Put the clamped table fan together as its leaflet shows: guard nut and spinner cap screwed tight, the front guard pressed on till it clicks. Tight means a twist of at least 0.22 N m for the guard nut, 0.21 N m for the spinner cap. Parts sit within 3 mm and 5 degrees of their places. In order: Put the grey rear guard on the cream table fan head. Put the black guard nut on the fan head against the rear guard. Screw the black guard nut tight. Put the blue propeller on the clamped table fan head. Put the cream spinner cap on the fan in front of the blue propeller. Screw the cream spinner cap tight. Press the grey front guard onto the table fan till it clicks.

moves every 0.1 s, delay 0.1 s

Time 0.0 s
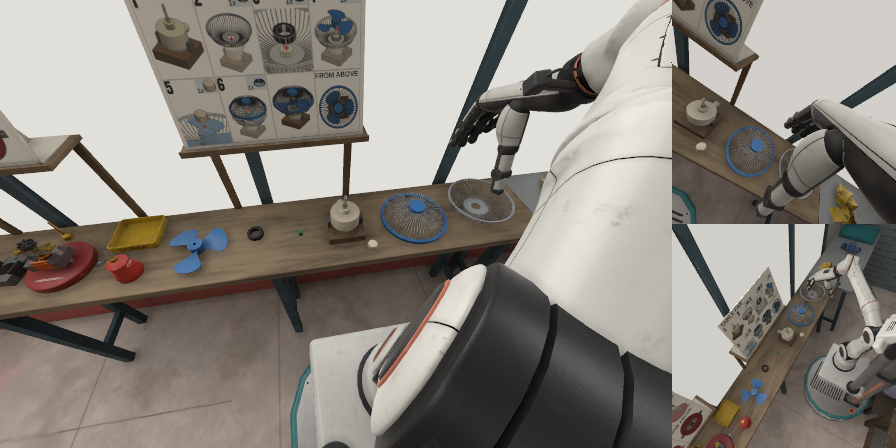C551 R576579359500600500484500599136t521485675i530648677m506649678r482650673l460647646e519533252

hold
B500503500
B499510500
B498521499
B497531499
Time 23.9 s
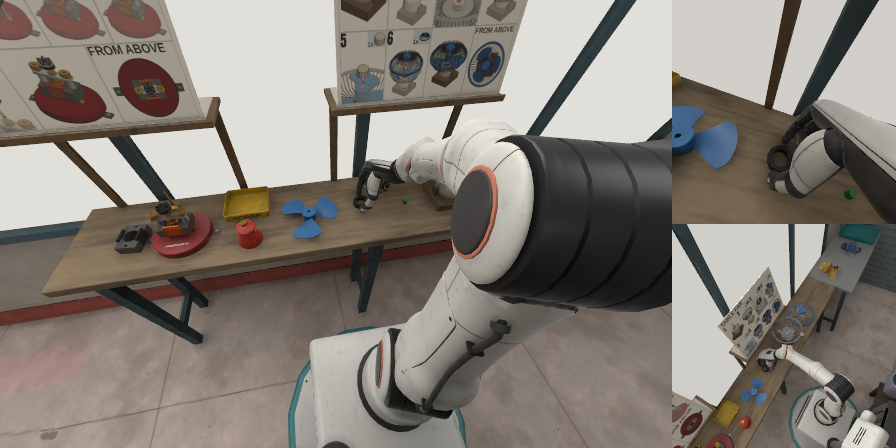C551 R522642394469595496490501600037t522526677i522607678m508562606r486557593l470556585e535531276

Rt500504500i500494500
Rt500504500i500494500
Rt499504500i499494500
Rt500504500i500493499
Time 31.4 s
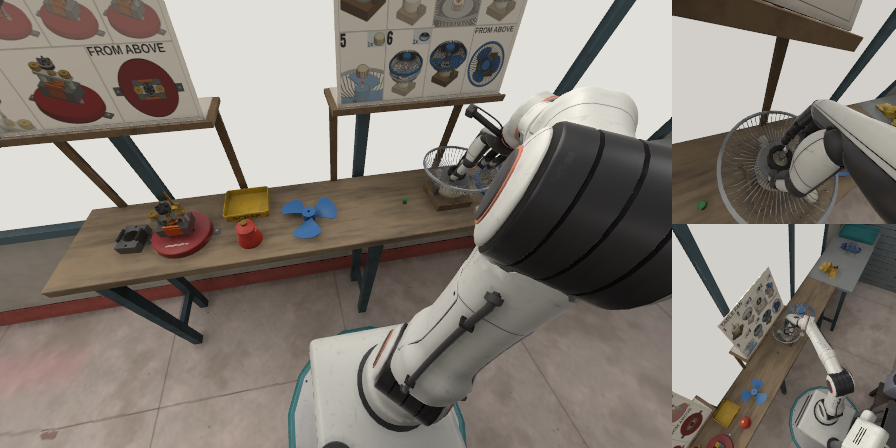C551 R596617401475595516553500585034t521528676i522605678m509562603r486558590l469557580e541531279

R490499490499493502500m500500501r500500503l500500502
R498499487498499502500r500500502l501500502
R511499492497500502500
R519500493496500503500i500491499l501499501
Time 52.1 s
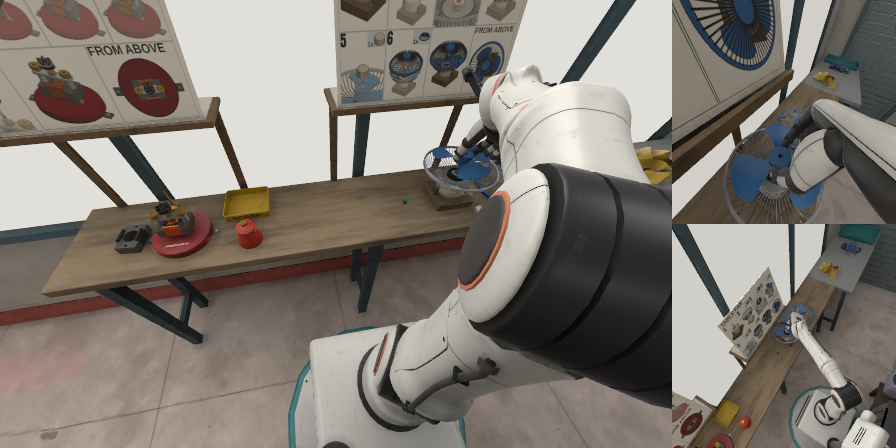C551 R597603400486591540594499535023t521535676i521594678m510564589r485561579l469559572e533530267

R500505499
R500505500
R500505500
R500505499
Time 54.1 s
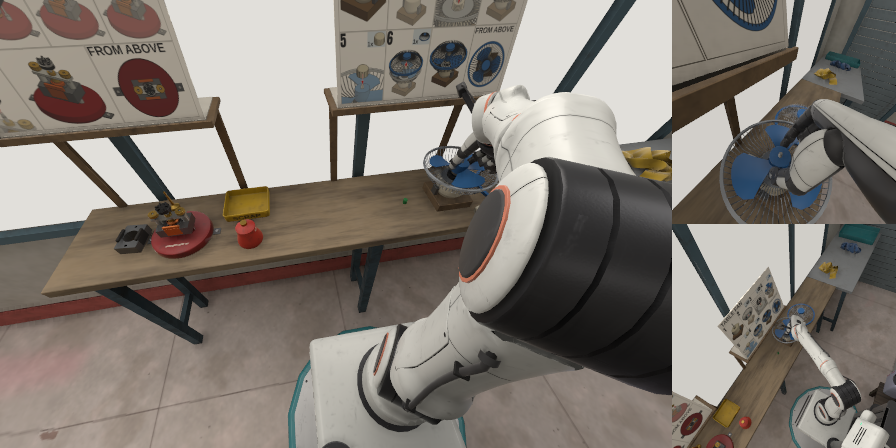C551 R597609400486591540594499535026t521533676i521597679m510564589r485561579l469559572e533530268

R505476496500498500500t500492500i500509500m500498506r500499502l500499502
R510476492501495500500t500495500m499497510r500497509l501497508
R518480486501492501500t500498500m499498511r500498506l501498506
R525487481501490501500m499500509r500499504l501498508
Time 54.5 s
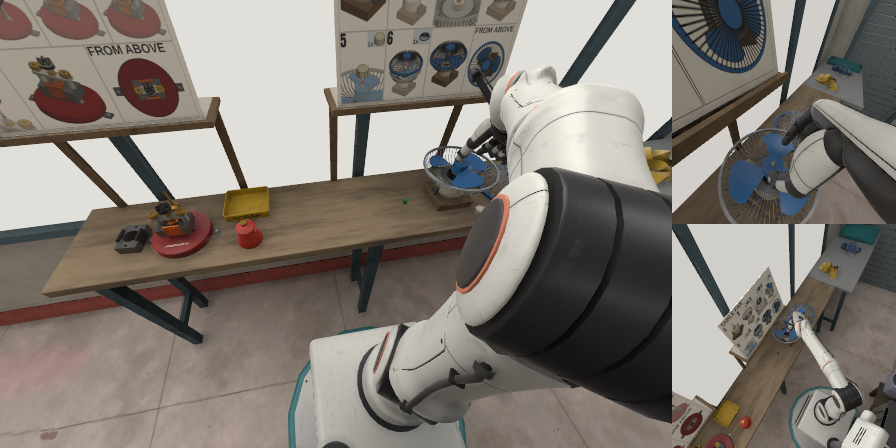C551 R601599397483590539591499541035t521527676i521605679m509561599r486558586l469557578e532530265

R528491479502489502500i500500499m500500503r500498505l501499506
R529494478502489502500m500500503l501498504
R529497477502489501500m500501503r500498504l501500502
R530503477502488501500r500500503l500500501
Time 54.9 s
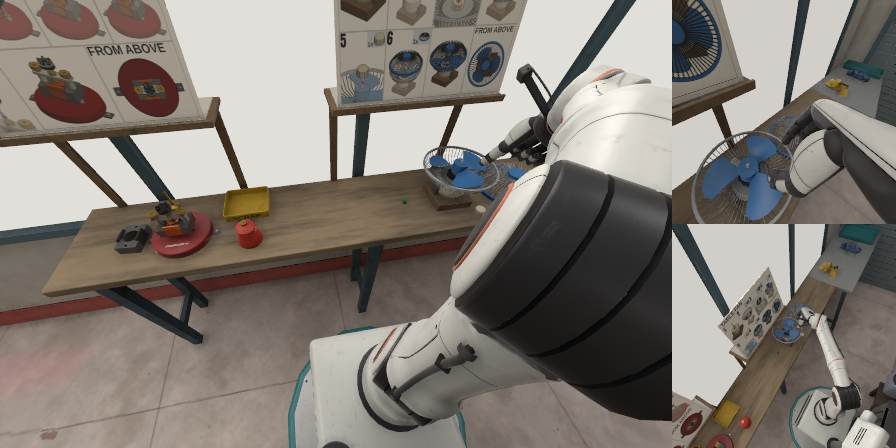C551 R613596387474589538583500556035t521527676i521606678m509561604r486556591l470555584e533530267

R532515479502487502500
R530529482501486502500r500501502
R524538487501485502500
R517544492502484503500l501500500
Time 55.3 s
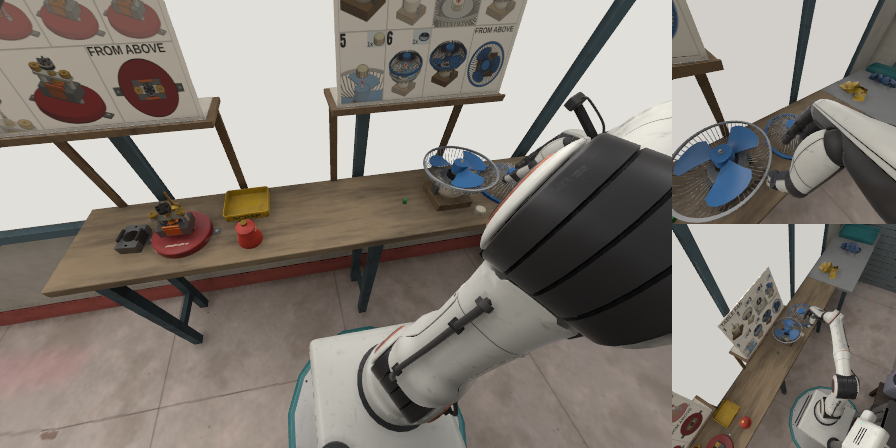C551 R623604380465587534571501570035t521527676i521606678m509562605r486557593l469555584e540531273

R508547499502483503500
R501547503501483503500
R496546506501484502500
R493540507501488502500
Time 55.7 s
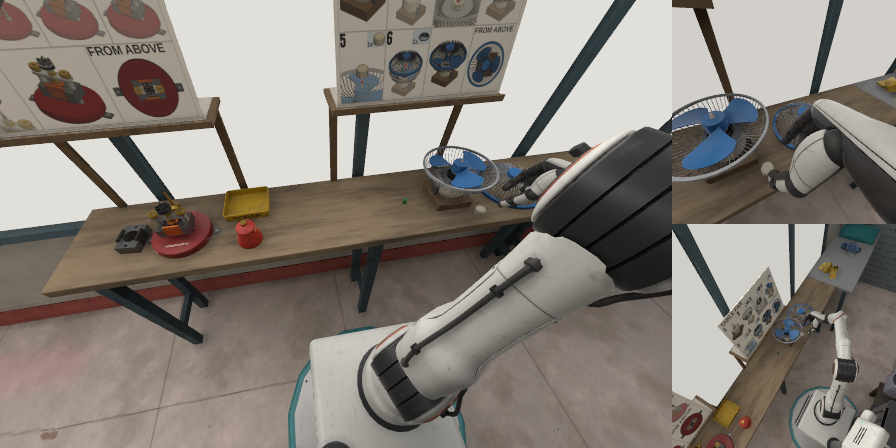C551 R626625379453585525550502586035t521527676i521606678m509562605r486557594l470555585e558535282

R491529505501493501500
R492518503
R495507501500500500500
R498501500500500500500
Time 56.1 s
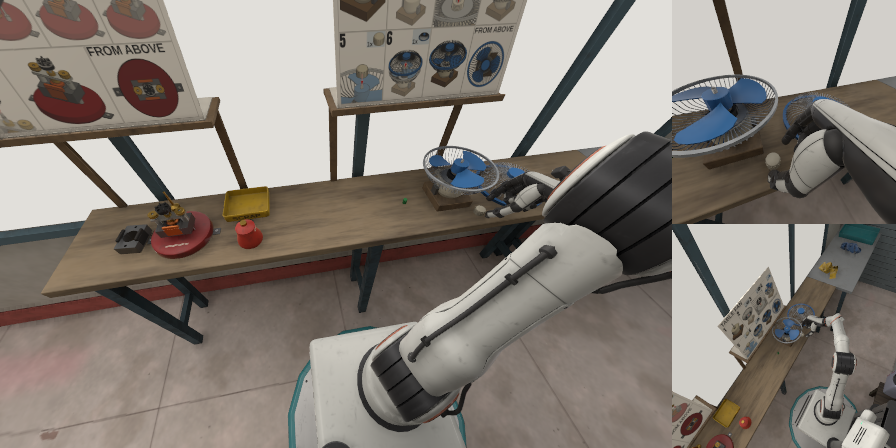C551 R623636381450584521542502591035t521527676i521606678m509562605r486557594l470555585e566539288

hold
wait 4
R498498500
hold
R499499499
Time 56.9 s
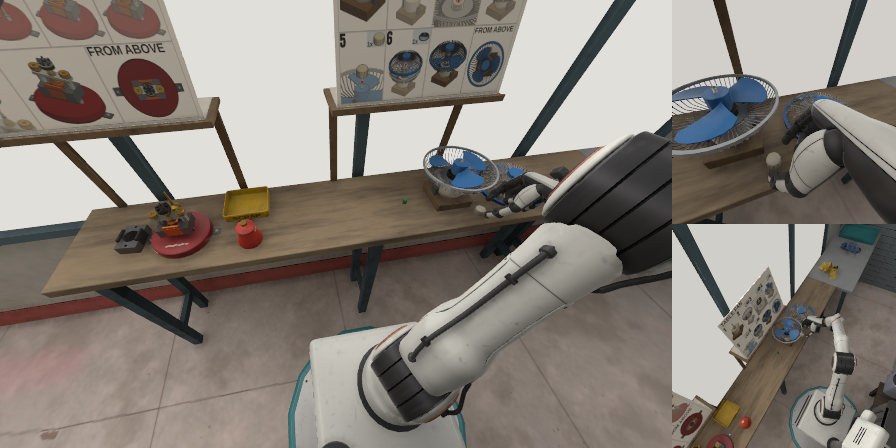C551 R622636382450584521541502591035t521527676i521606678m509562605r486557594l470555585e566539288

hold
R499500500t500502500
R496504501t500505500i500496500
R492509503
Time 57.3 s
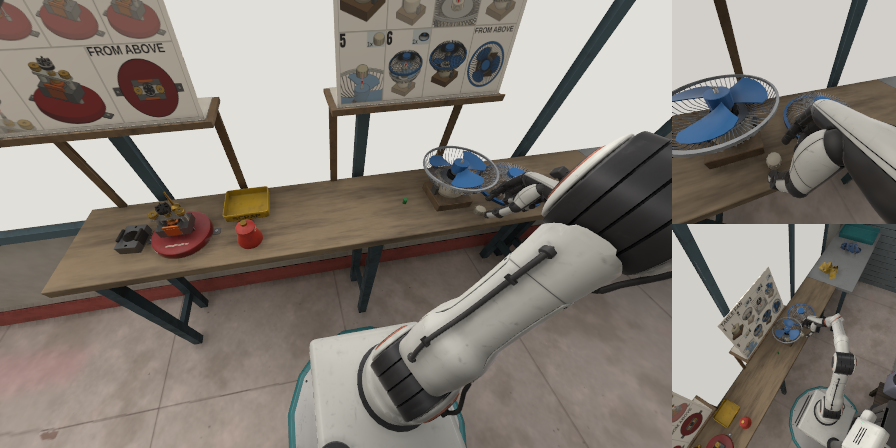C551 R622636381450584521542502591035t521528676i521606678m509562605r486557594l470555585e566539288

R491512504t500504500
R492511503t500504500i500496500
R494507501
R497502500t500504500i500496500
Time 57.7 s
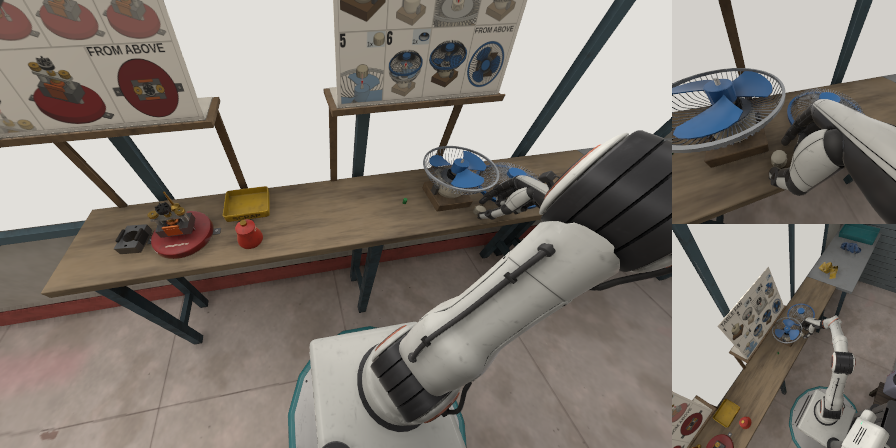C551 R619641383450584521541502591028t521533676i521602678m509562605r486557594l470555585e566539289

Rt500504500i500496500
hold
Rt500504500i500496500
Rt500504500i500496500
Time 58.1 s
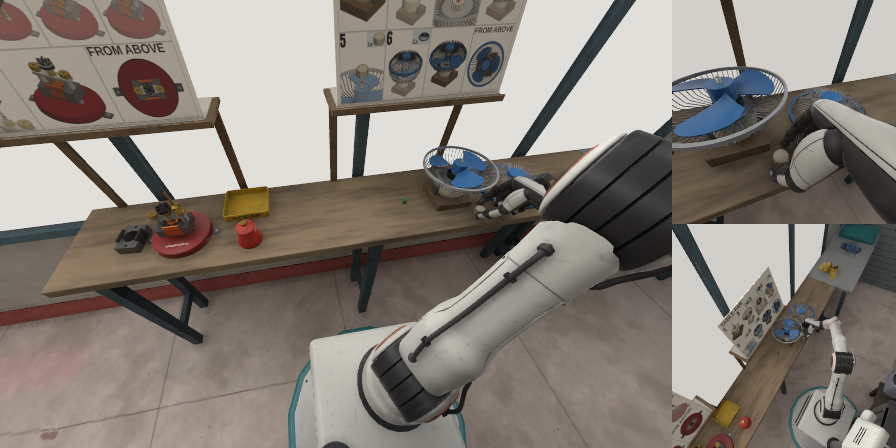C551 R619642383450584521541502591021t521538677i522599678m509562605r486557594l470555585e566539289

Ri500496500
Rt500504500i500496500
Rt500504500i500496500
Ri500495500
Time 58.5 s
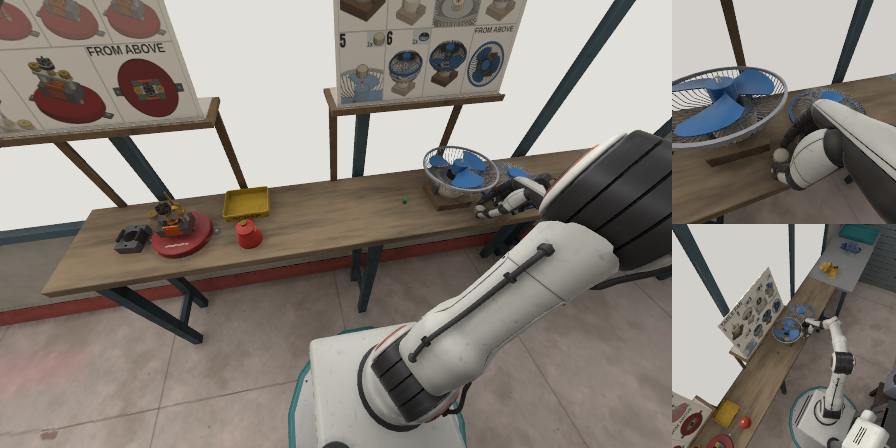C551 R619642383450584521542502591016t521542677i522595678m509562605r486557594l470555585e566539289

Rt500501500i500495500
Rt500503499i500496499m500500499r500500499
Rt501510497i501491497m500500496r500501496l500501497
R503494498t501513496i501489496m500499495r500500496l501500496
R508485496t500508498i500493498m500500495r500500496l501501496
